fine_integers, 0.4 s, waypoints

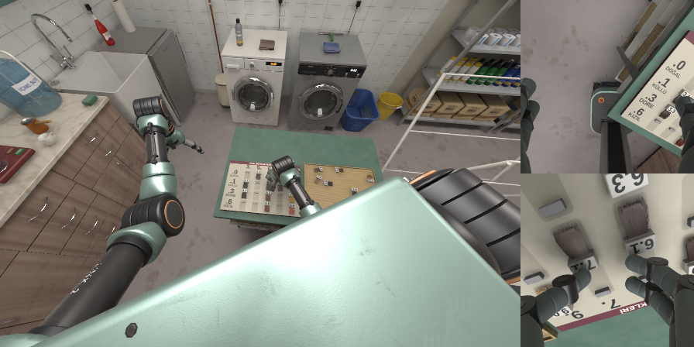R 451 -273 48, 24 -11 -96, 72 69 10, 32, tips 0 -24 144, 12 25 147, -12 25 146. L 612 94 252, 0 0 -100, 0 -100 0, 126, tips 0 75 145, 12 -74 147, -12 -74 147. Base. Head -24 60. Camera 109 -25 830, 46 -20 -87, -41 -91 0
45139,-27310,4847,11377,26368,-108,3180,0,-2395,14401,1151,2502,14679,-1151,2487,14632,61243,9363,25216,31410,22,-7,12610,0,7513,14545,1151,-7407,14654,-1151,-7407,14654,0,0,0,-4195,10477

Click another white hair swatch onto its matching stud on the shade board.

45042,-27507,5423,11183,26493,80,3855,0,-3110,14799,1151,2556,14684,-1152,2457,14634,61559,9214,25081,31423,21,-42,12610,0,7516,14543,1151,-7410,14652,-1151,-7410,14652,2,-4,-3,-4186,10479
